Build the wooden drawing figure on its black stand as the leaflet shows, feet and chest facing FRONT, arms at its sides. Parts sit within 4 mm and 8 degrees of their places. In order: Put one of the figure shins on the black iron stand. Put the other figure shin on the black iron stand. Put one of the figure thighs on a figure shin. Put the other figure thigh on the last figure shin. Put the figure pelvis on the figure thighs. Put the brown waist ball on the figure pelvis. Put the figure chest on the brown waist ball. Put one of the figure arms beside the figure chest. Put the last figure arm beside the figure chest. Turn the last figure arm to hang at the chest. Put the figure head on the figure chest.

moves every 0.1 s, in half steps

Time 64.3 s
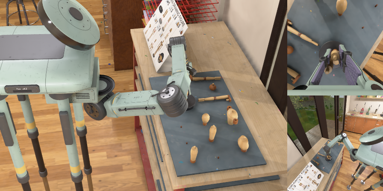C541 R550803600519595477423500436021e528748524

hold
R500500500500500500514
hold
hold
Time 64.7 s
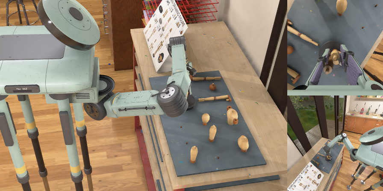C541 R550803600519595477423500436033e528748524

hold
hold
hold
R498494502
R496484504
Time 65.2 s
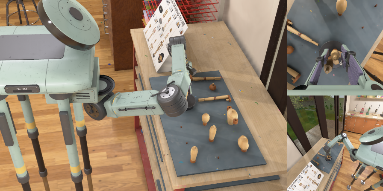C541 R550802600519595477423500436036e528748524

R494466508
R490450512
R488442514
R488440514
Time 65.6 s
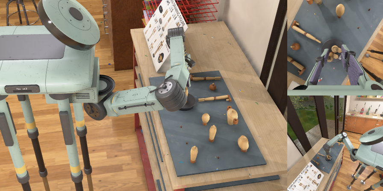C541 R548792602519595477423500436036e527743526

R492450506500496500500
R500464490498488498500e494496492
R509478466498478498504
R519490438498470498500
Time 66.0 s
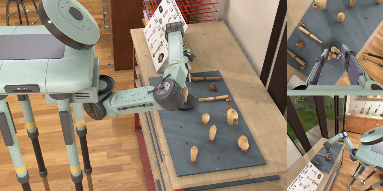C541 R549785598523595479431500427038e525741525

R527498418498466498507
R531504410498464496500
R531506406498462496503e449540407
R534508405498462498500e435532409
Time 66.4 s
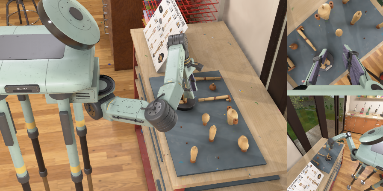C541 R555785579530594485453501412046e517750506

R534510403498462498503e431536415
R534512403498462496500e421532421
R536516403496462496500e423536429
R538518401496462496500
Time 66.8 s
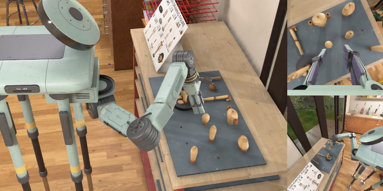C541 R562788559535593493478500402049e501757489

R539524409498464496500
R541532419498468496500
R533532441498478498500
R525528462498488500500
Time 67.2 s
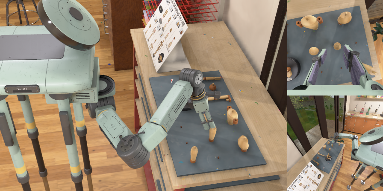C541 R570795544537593500498500400049e492770481

R514518482498494500500
hold
hold
hold
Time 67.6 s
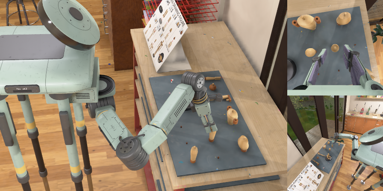C541 R571796543538593499500500400049e492772480

hold
R500500500
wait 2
R504512500502500500500
R508526500
R514542500
